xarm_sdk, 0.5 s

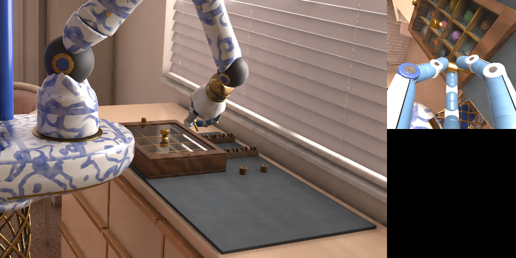R 425 78 170, 0 74 -67, 0 -67 -74, 12, tips 0 -13 146, 14 8 147, -11 7 146. Base. Camera -324 -1386 614, 44 86 -27, 90 -44 7
arm.set_servo_cartesian([424.5, 77.6, 169.8, -132.3, 0.0, -0.3])
arm.set_gripper_position(75)
arm.move_thumb(0.0, -13.1, 146.4)
arm.move_index(14.0, 8.0, 146.8)
arm.move_middle(-11.5, 7.3, 146.1)
base.move(0.0, 0.0, 0.0)

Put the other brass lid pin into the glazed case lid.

arm.set_servo_cartesian([423.9, 82.1, 165.1, -116.8, 0.2, -0.6])
arm.set_gripper_position(2)
arm.move_thumb(1.0, -3.1, 141.4)
arm.move_index(-1.9, -1.1, 137.9)
arm.move_middle(-0.2, 0.5, 140.0)
